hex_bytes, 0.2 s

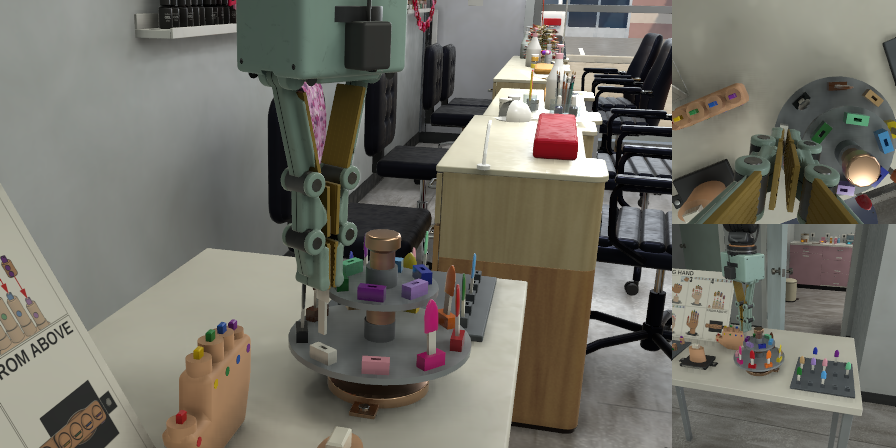R -11 223 652, 0 100 0, 71 0 70, 3. Camera 1215, 0 28 96, 100 -2 0

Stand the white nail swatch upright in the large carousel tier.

7F57F5831800800800FFF
